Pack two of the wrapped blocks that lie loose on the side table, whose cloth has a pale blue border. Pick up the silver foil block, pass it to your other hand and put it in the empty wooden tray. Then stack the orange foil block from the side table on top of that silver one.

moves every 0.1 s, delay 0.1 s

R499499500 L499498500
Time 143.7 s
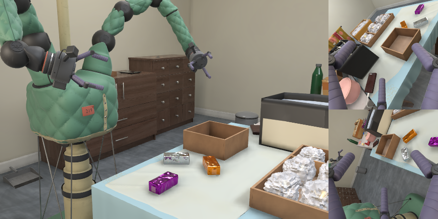C513 R453526482589532533520537409102e365440508 L545532621517526405402504483102e484445679

R500499501 L499498499
R501501502501501500477 L499498498501501500471
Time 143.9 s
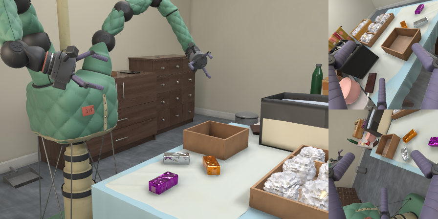C513 R453526482589532533520537409102e365440508 L545532621517526405402504483102e484445679

R505506505502503499500 L498499492505505501500
R511514508504506499500 L498499484510509501500
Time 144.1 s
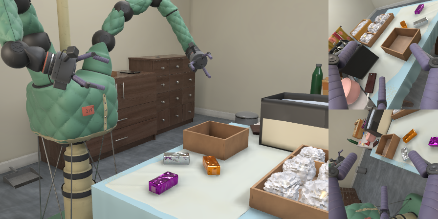C513 R453527482589532532519538409088e365440507 L545532621517526405401504484090e484445679

R520525514506510499500 L498500472517514501500
R529535519508513501500 L498500462523517500500
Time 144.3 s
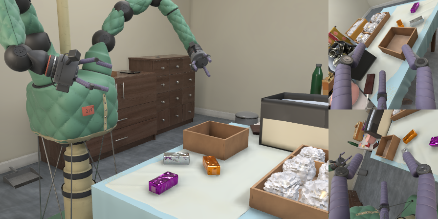C513 R455529483590530530517540410079e365441507 L545532618511532406401504490073e484444677

R536545524508515503500 L499500453529519498500
R540551527507516506500 L499501447533519496500
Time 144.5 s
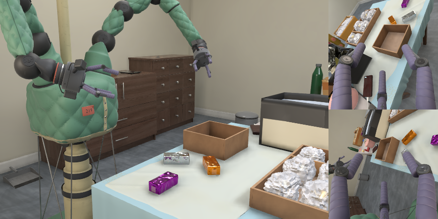C513 R460535486592529525510544411079e368444506 L545533612501544410400504500073e485442674

R542556529505516510500 L500500444535517492500
R543558530503514513500 L501499442534514488500
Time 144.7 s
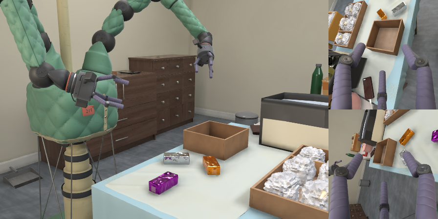C513 R467544491593532517500548412079e373448505 L545533602493561421401505513073e485439667

R543559531501512516500 L502497442530510483500
R543558532499510517500 L503497442526508480500
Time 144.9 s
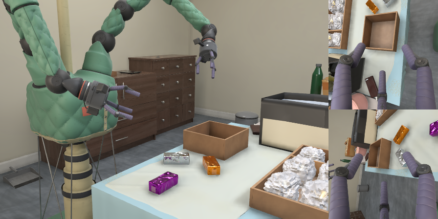C513 R475554496592538511490549413079e380452505 L546533593491576435403508522073e485436660

R541556531498508518500 L503497443521506478500
R539554530497506517500 L503497445517505478500
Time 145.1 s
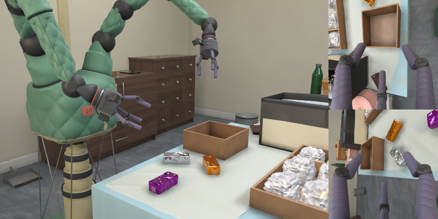C513 R482564501588547506481547414079e388456506 L546533583498585447405515528073e484434653

R534546526497504516500 L503496452511503480500
R528537522498503513500 L502496460507503483500
